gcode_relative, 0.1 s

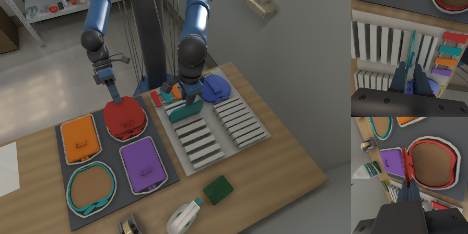R 439 -243 139, 69 10 -72, -71 -10 -69, 5. L 542 9 177, 0 0 -100, -99 -14 0, 20. Base. Camera 901 -142 741, -47 14 -87, 29 96 0

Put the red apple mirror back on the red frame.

T1 G91 G1 X0.1 Y0.0 Z-2.7 A0.0 B0.0 C0.0 S0.0
T2 G91 G1 X-0.1 Y-0.1 Z-6.9
